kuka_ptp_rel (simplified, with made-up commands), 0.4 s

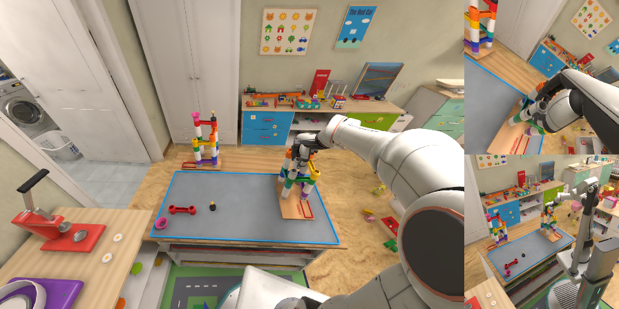R joints -1 2 113 9 36 -39, 619 62 1105, 0 -1 -100, 96 29 -1, 29, tips 21 40 176, 34 91 178, 9 90 177, -14 61 80, -31 60 72. Torso joints 557. Base. Camera 20 183 1633, 70 24 -68, 32 -95 0

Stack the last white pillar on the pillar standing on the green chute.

PTP_REL {A1 -0.08, A2 0.32, A3 0.70, A4 0.77, A5 -1.15, A6 -0.19}
GRIP(14.3)
